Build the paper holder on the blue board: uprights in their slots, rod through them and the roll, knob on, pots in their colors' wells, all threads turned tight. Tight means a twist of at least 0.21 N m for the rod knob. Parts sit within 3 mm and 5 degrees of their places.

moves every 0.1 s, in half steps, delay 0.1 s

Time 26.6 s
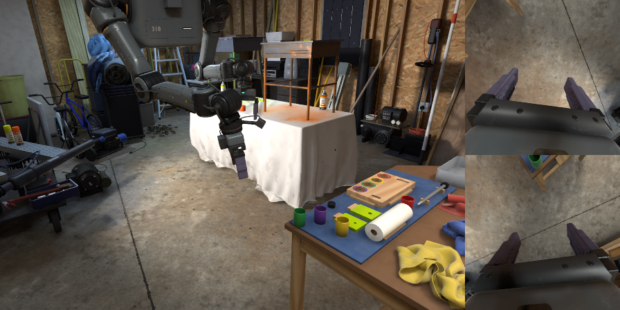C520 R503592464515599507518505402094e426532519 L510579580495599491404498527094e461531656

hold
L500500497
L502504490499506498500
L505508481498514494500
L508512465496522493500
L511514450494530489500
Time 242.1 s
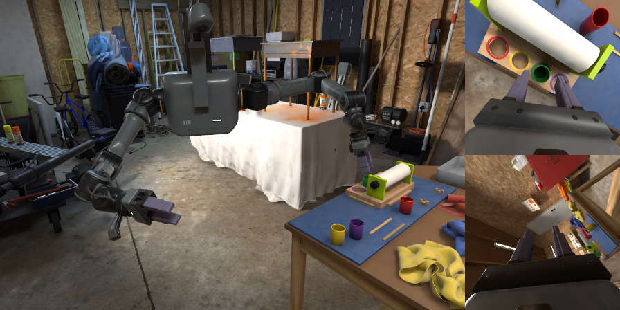C520 R462597410591500459517591538040e377603510 L636623534529594481446500416053e603545617

L500444500e496470498
L500464500e496474498
L499480498
hold
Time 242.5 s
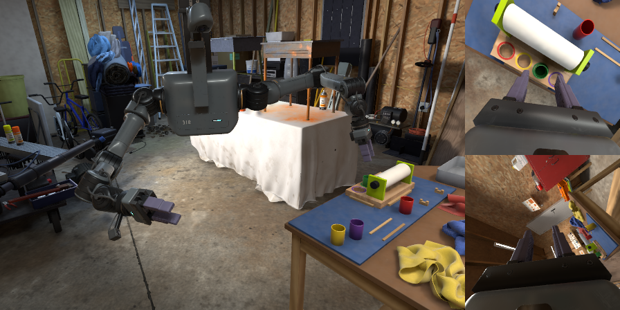C520 R462597410591500459517591538040e377603510 L636614534528594481446500416053e602540618

hold
hold
hold
B500500492
B500500478
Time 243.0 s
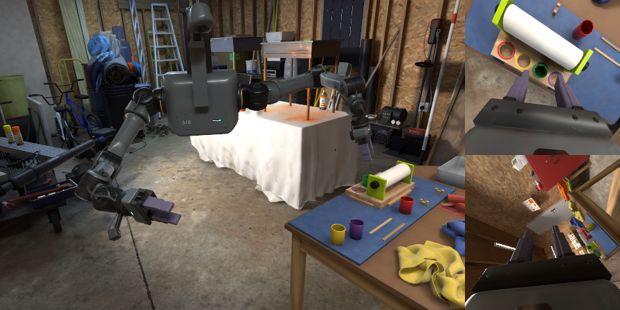C520 R461596410591500459518591538040e376603511 L636614532528594481445500416053e603540616

B500500463
B500500451
B500500441
B500500434
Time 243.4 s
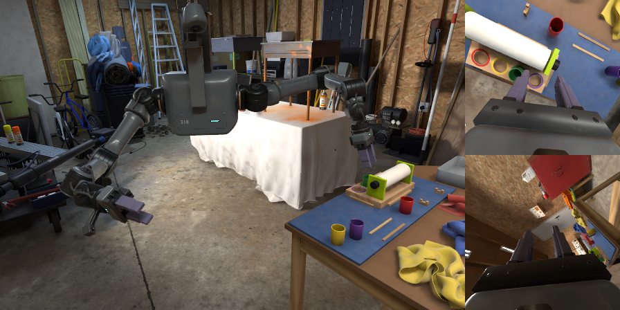C520 R434596412584500446523591535040e366603524 L625614508525594477434500425053e605540596

B500500431
L500500500 B500500432
B500500435
B500500442
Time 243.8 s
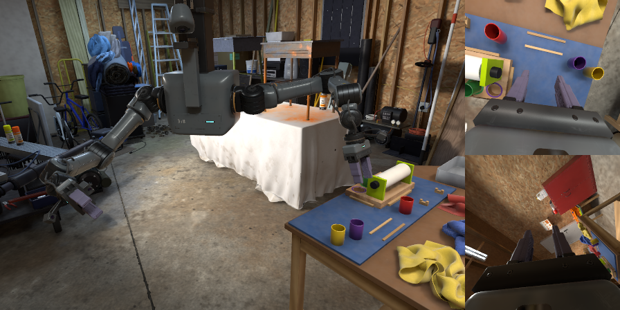C520 R397596422571500430530591530040e354603546 L604614476520594473419500441053e603540566

B500500453
B500500466
B500500480
hold
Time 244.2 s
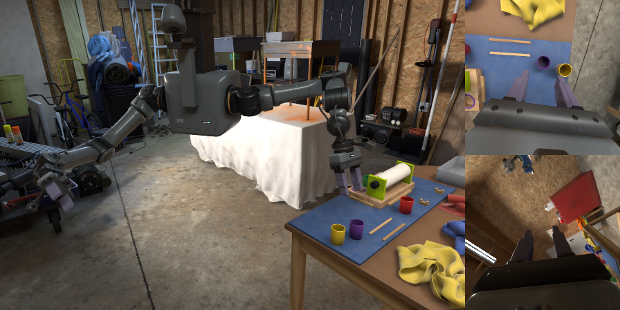C520 R379596430563500422533591526040e349603559 L590614461517594471413500450053e599540550

hold
L492512491500498500507e498496488 B500500500
L481528480500494500500e495494468
L469542471500490500500
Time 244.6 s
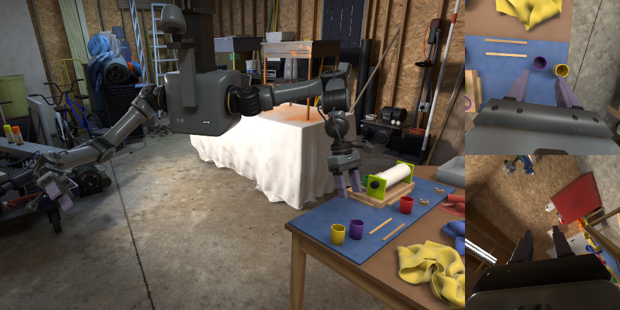C520 R379597430563500422533591526040e349603559 L588617458517594471414500449053e598539547

L465550467500490500500
L465552464500490500500
L466548468499490498500
L473538476499492498500
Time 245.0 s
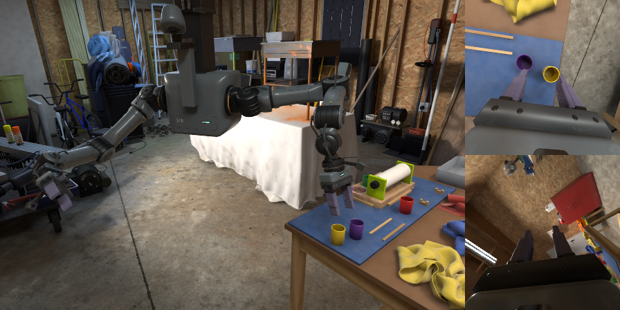C520 R379596430563500422533591526040e349603559 L581628451520594472419500442060e597545534

L482526484500494500500
L492514491
hold
hold
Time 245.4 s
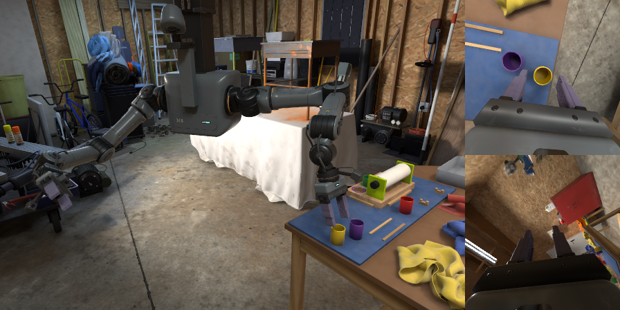C520 R379596430563500422533591526040e349603559 L578631448521594473420500440060e596548530

hold
hold
L500520497
L501540494
L501544494498500501500
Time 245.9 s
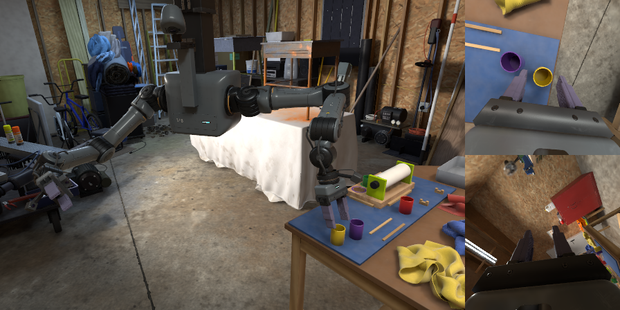C520 R379596430563500422533591526040e349603559 L579636448521594473420500440060e595549529

L502538496
L502522499
L500508500
hold
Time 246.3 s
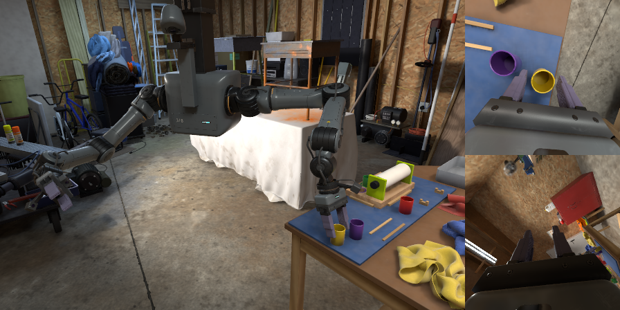C520 R379596430563500422533591526040e349603559 L579641447520594472420499440060e595550528

hold
L500500500499500498460
L500500500499500498460
L500500500500500500460
hold
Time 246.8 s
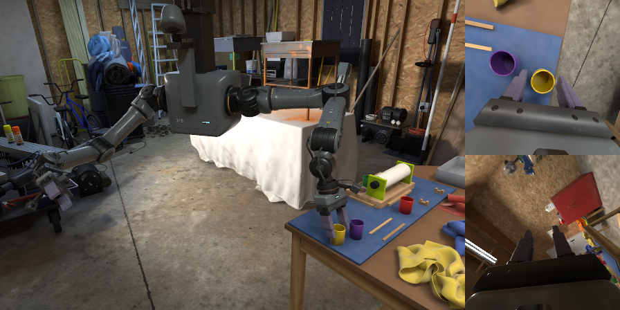C520 R379596430563500422533591526040e349603559 L579641447521594472420500440060e595550528

L500498500500500500460
L500498500500500500460
L500500500500500500490
L500500500500500500490
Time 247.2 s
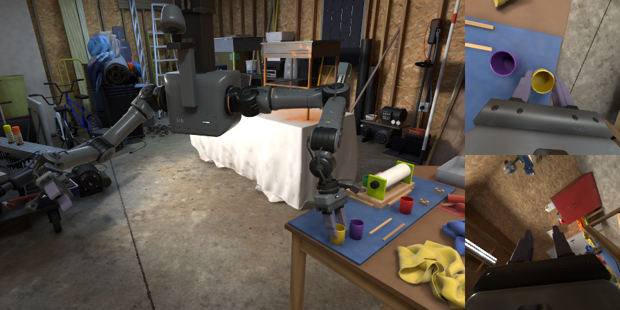C520 R379596430563500422533591526040e349603559 L579641447521594472420499440041e595550528

L500500500500500500490
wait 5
L500474500
L500444500
L501420502
L503404500
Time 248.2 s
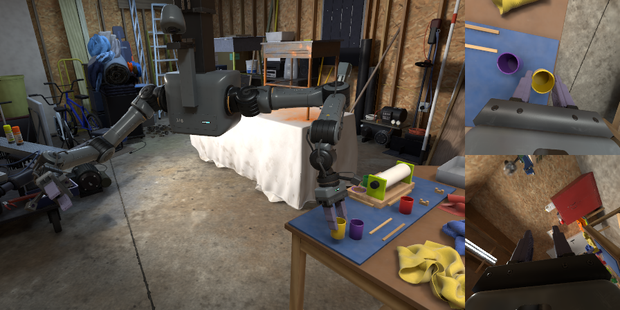C520 R379596430563500422533591526040e349603559 L579630447520594472420499440041e596548530

L503400500503500500500
L501406502e497478500
L501424502e493460498
L500446500e493456501
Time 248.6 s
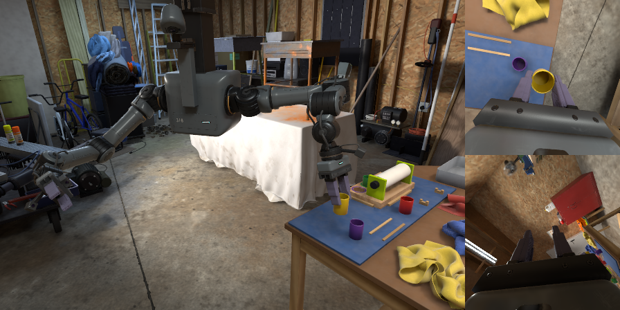C520 R379596430563500422533591526040e349603559 L579610448521594473420500440041e595542532

L499472498e494474499
L500490500e497490500
hold
hold
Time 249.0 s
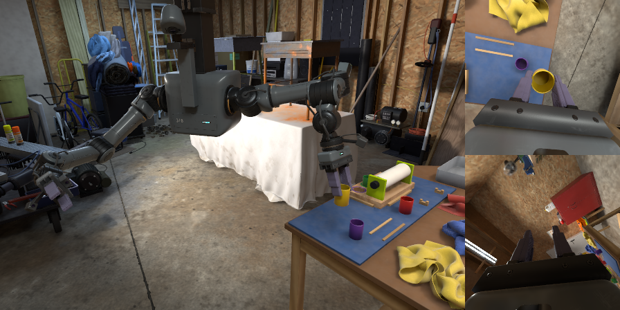C520 R379596430563500422533591526040e349603559 L579606447520594473420500440041e595538532

hold
B500500507
B500500520
B500500535
B500500548
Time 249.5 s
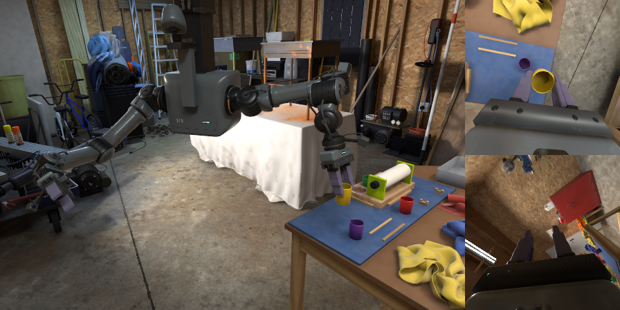C520 R385596427566500425532591527040e351603552 L584606452521594474423500437041e598538539

B500500558
B500500565
B500500569
B500500569
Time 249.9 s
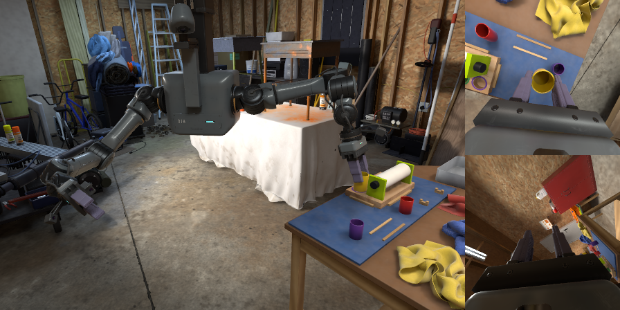C520 R417596415579500438526591533040e361603531 L608606477526594478436500423041e605538567

B500500565
B500500558
B500500548
B500500536
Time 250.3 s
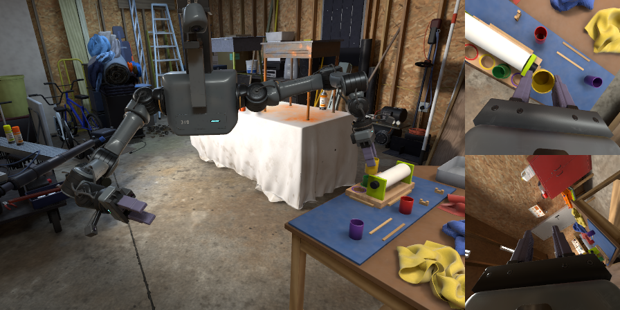C520 R452596410589500454520591537040e374603514 L628606508530594483452500412041e607538593

B500500522
hold
hold
L510490515500496500500e493478514 B500500500
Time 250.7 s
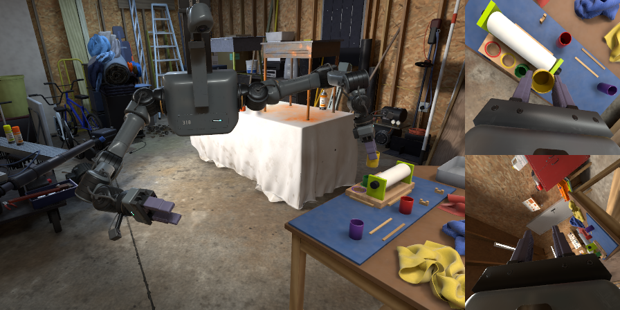C520 R462596410591500459517591538040e377603511 L632606517531594485457500410041e607538599

L526480535500492500500e483452527
L541490554500486500500e474432537
L549512566500482500500e469430535
L547536567500484500500e476454530
